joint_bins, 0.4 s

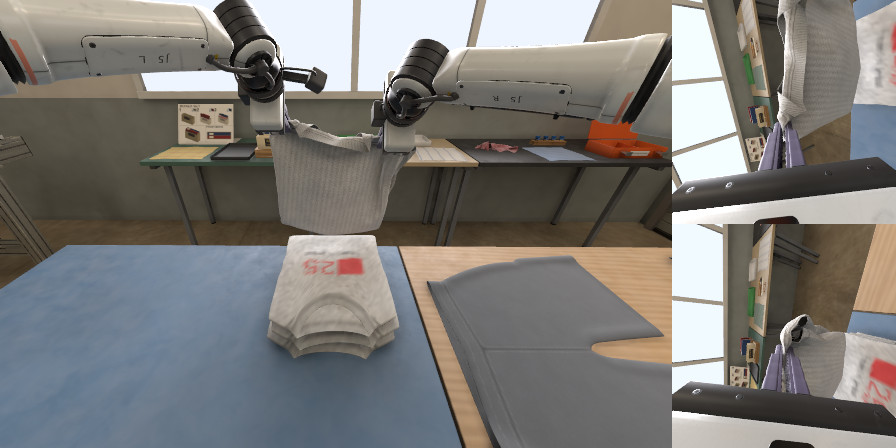R joints 120 16 -113 66 -107 52 -27, 762 -107 368, 85 1 -52, -52 2 -85, 6. L joints 126 13 -118 62 -97 52 -32, 759 113 405, 85 1 -53, -53 -1 -85, 6. Torso joints 323. Base. Head 0 31. Camera 160 0 515, 85 0 -52, 0 -100 0

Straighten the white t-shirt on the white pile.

117 124 117 123 119 113 139 12 114 125 122 126 115 116 140 11 128 128 128 128 128 128
